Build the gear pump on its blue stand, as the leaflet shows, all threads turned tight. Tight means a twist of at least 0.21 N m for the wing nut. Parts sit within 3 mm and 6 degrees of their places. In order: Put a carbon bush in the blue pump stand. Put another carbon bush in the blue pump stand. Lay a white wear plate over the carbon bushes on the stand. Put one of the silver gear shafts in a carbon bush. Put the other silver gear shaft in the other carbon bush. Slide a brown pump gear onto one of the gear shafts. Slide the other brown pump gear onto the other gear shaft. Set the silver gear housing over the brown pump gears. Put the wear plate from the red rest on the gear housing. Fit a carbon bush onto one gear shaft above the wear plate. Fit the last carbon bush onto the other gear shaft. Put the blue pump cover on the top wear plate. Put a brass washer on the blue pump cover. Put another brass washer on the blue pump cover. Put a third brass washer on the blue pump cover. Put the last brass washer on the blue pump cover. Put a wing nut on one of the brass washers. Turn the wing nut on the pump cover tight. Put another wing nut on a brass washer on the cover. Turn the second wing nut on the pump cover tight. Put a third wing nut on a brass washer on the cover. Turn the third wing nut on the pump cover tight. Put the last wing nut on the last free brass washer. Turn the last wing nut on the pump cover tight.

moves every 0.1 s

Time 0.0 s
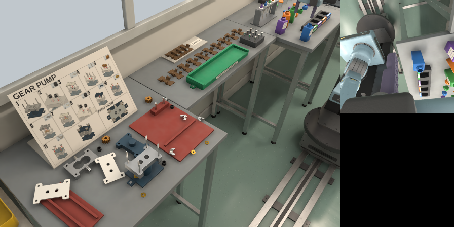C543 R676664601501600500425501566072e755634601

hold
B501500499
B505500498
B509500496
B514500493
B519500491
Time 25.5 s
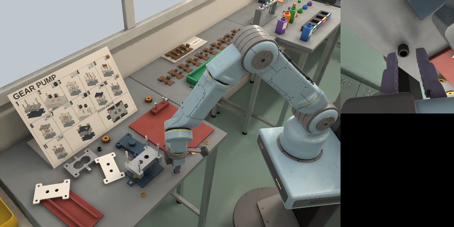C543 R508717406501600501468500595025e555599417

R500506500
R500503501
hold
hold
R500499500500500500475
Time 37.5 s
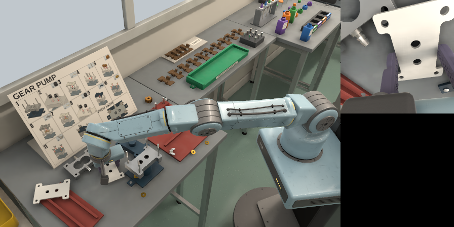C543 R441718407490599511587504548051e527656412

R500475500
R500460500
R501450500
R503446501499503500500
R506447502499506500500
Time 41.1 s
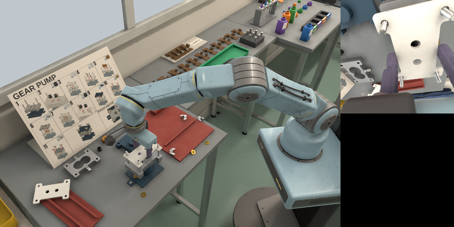C543 R474695413501600500575499434051e549612402

R500518500
R500517500
R500517500
R500513500
R500508500
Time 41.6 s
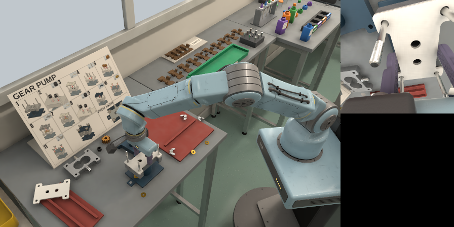C543 R474703413501600500575500434051e546616401

hold
hold
R500501500500500500510
R500501500500500500507
hold
hold
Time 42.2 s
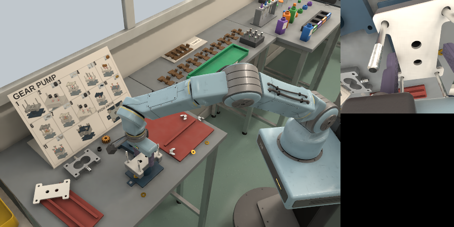C543 R474703413501600500575499434058e546617401

R500499501
R499496501
R499489501
R499475501
R499462501
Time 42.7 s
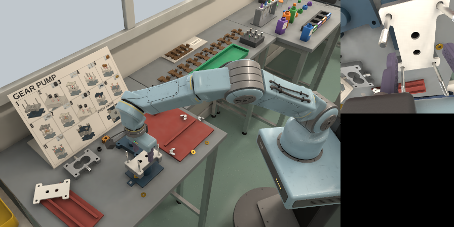C543 R473695413501600500575499434058e547614402

R501454504500499500500
R503457510500499500461
R505475527500498500500
R508498543500496500500
R510511550500496500500
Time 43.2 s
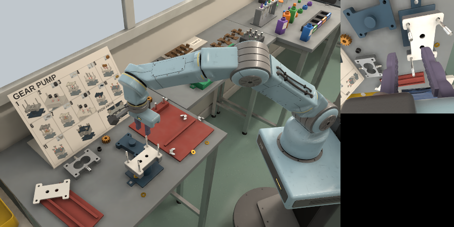C543 R476683427501600500578499438024e552606409

R511513549500496500500
R511513550501495500500
R510514550501495500500
R510514549500496500500
R510513549500496499500
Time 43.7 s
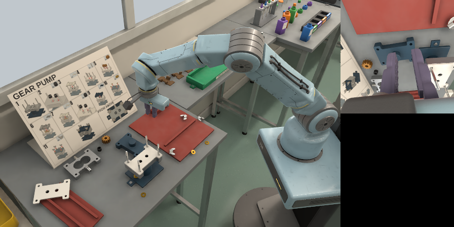C543 R483690454501600500583499445019e550603422

R511513550500496499500
R510513550500496500500
R511514550500496500500
R510514549500496500500
R510513549500495500500
